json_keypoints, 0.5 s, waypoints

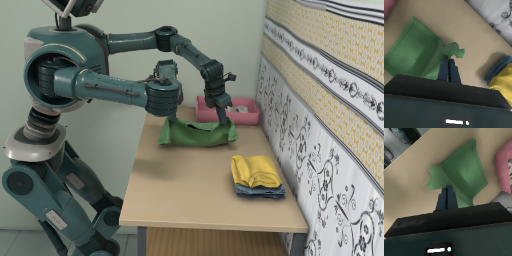R 385 47 135, 14 37 -92, 41 82 39, 2. L 569 38 134, 30 26 -92, 44 -89 -11, 4. Base. Camera 340 -1358 646, 8 93 -37, 100 -6 6
{"right": {"points": [368.8, 2.5, 245.0, 380.5, 38.0, 130.4, 389.7, 56.5, 139.3]}, "left": {"points": [533.3, 7.2, 244.6, 574.2, 27.4, 132.9, 563.7, 48.8, 135.5]}, "base": [0.0, 0.0, 0.000]}

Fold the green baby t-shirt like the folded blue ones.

{"right": {"points": [370.0, -31.1, 208.7, 376.6, 9.1, 95.4, 386.2, 24.7, 103.2]}, "left": {"points": [523.1, -24.4, 205.0, 569.9, -3.5, 95.7, 557.0, 19.4, 97.8]}}
